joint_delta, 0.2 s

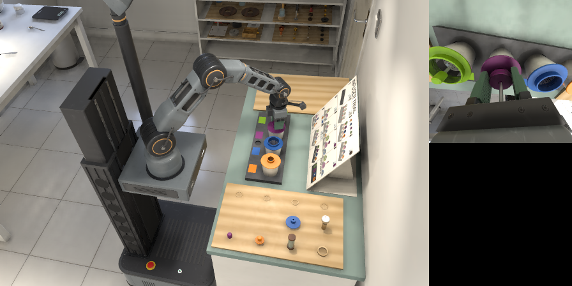R joints -37 40 89 0 51 17, 472 305 105, 0 -1 -100, 35 -94 1, 40. Torso joints 480. Base. Camera 566 -885 1268, -21 65 -73, 97 23 -8

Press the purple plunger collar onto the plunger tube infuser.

R500511499500489500491 B500500500
